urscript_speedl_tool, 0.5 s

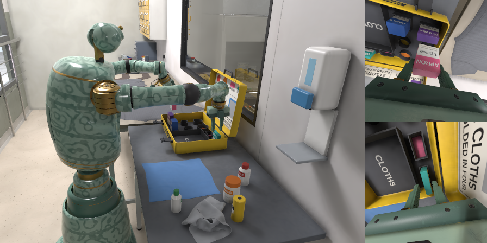R 196 559 1276, 1 100 0, 97 -1 25, 32. L -41 482 1523, 41 91 12, -26 -1 96, 56. Base. Camera 663, 1 38 93, 100 -3 0

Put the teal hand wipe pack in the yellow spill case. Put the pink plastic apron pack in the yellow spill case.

speedl(in_tool([-0.019, -0.015, -0.100, -0.03, -0.01, -0.20]), a=5) # right
rq_move(173) # right
speedl(in_tool([0.000, 0.000, 0.000, 0.00, 0.00, 0.00]), a=5) # left
rq_move(137) # left
set_base([0.000, 0.000, 0.000])
